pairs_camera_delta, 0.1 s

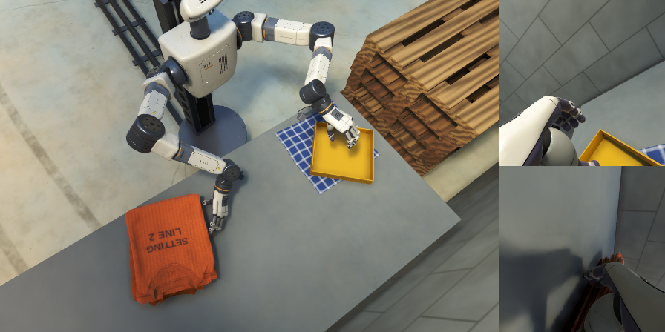R -167 201 1200, -73 49 47, 42 87 -26, 96, tips 16 -13 123, 21 106 124, 4 106 125, -12 106 122, -37 119 90. L 347 -93 1145, 31 62 72, -70 -36 61, 60, tips 15 -9 124, 21 -84 125, 4 -84 125, -12 -85 122, -28 -87 109. Base. Camera 2006, 2 -40 -91

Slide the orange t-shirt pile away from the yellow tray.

R: position x=-9 y=+8 z=-3 rotation rx=-0.4 ry=-0.4 rz=-0.4 thumb thumb_x=-1 thumb_y=+1 thumb_z=+0 index index_x=+0 index_y=+0 index_z=+0 middle middle_x=+0 middle_y=+0 middle_z=+0 ring ring_x=-1 ring_y=+0 ring_z=+0 little little_x=+0 little_y=+0 little_z=+0 | L: position x=+0 y=+0 z=+0 grip=+1 thumb thumb_x=+0 thumb_y=+0 thumb_z=+0 index index_x=+0 index_y=+0 index_z=+0 middle middle_x=+0 middle_y=+0 middle_z=+0 ring ring_x=+0 ring_y=+0 ring_z=+0 | base forward=+0 left=+0 turn_left=+0.0
